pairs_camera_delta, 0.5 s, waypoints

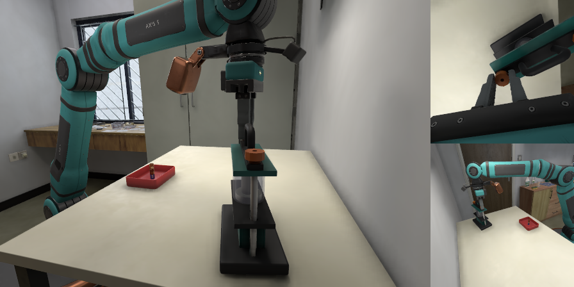R 59 -23 424, 2 98 21, -34 21 -92, 25. Camera 1090, -2 -98 -22

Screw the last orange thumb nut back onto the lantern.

position x=+0 y=+1 z=+0 rotation rx=+0.0 ry=-6.2 rz=-1.3 grip=+15
